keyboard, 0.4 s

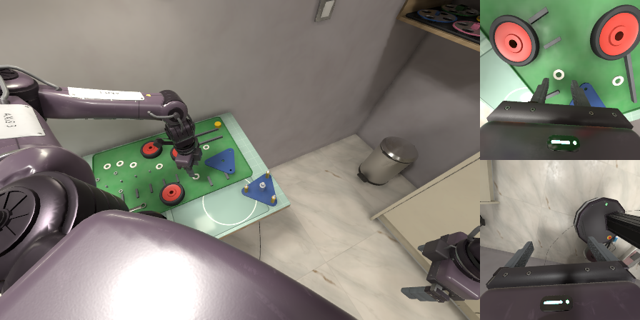R 407 500 50, -1 100 0, -70 0 -71, 110. L -178 609 400, 0 100 0, 14 0 99, 44. Base. Head 30 54. Camera 1472, 0 81 59, 100 0 0

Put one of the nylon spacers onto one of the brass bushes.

L> f5 s1
